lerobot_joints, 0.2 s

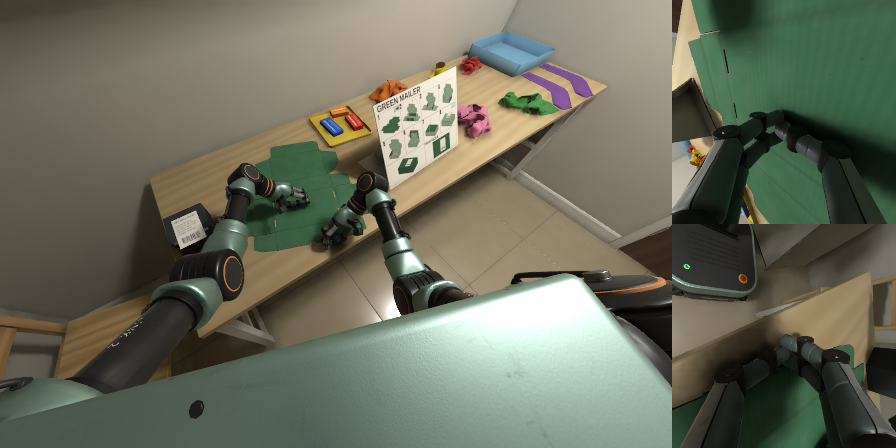R joints 17 -3 79 40 -110 -84, 444 -68 13, -27 64 -72, 1 75 66, 0, tips 0 -2 142, 12 4 147, -12 5 146. L joints 42 -11 40 32 -74 -90, 628 -16 13, 9 -63 -77, 3 77 -63, 0, tips 0 -1 141, 12 -9 147, -12 -5 147. Torso joints 704. Base. Camera 113 -15 671, 51 -12 -85, -23 -97 0
{"right_j1.pos": 17.3, "right_j2.pos": -2.8, "right_j3.pos": 78.8, "right_j4.pos": 40.2, "right_j5.pos": -110.2, "right_j6.pos": -84.4, "right_grip.pos": 0, "right_thumb_x.pos": 0.0, "right_thumb_y.pos": -2.4, "right_thumb_z.pos": 142.4, "right_index_x.pos": 11.5, "right_index_y.pos": 4.2, "right_index_z.pos": 146.7, "right_middle_x.pos": -11.5, "right_middle_y.pos": 4.6, "right_middle_z.pos": 146.4, "left_j1.pos": 42.5, "left_j2.pos": -10.5, "left_j3.pos": 39.7, "left_j4.pos": 31.8, "left_j5.pos": -74.3, "left_j6.pos": -90.1, "left_grip.pos": 0, "left_thumb_x.pos": 0.0, "left_thumb_y.pos": -1.2, "left_thumb_z.pos": 141.3, "left_index_x.pos": 11.5, "left_index_y.pos": -8.5, "left_index_z.pos": 147.0, "left_middle_x.pos": -11.5, "left_middle_y.pos": -5.3, "left_middle_z.pos": 146.7, "t1.pos": 703.7, "forward.pos": 0.0, "left.pos": 0.0, "turn_left.pos": 0.0}

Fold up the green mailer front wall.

{"right_j1.pos": 19.5, "right_j2.pos": -2.5, "right_j3.pos": 75.5, "right_j4.pos": 40.0, "right_j5.pos": -109.1, "right_j6.pos": -84.9, "right_grip.pos": 0, "right_thumb_x.pos": 0.0, "right_thumb_y.pos": -3.8, "right_thumb_z.pos": 143.5, "right_index_x.pos": 11.5, "right_index_y.pos": -0.1, "right_index_z.pos": 144.9, "right_middle_x.pos": -11.5, "right_middle_y.pos": -1.0, "right_middle_z.pos": 145.2, "left_j1.pos": 42.8, "left_j2.pos": -10.8, "left_j3.pos": 35.4, "left_j4.pos": 30.6, "left_j5.pos": -72.0, "left_j6.pos": -91.0, "left_grip.pos": 0, "left_thumb_x.pos": 0.0, "left_thumb_y.pos": 1.8, "left_thumb_z.pos": 143.1, "left_index_x.pos": 11.5, "left_index_y.pos": 2.3, "left_index_z.pos": 144.1, "left_middle_x.pos": -11.5, "left_middle_y.pos": 1.6, "left_middle_z.pos": 144.3, "t1.pos": 701.9, "forward.pos": 0.2, "left.pos": 0.0, "turn_left.pos": 0.0}
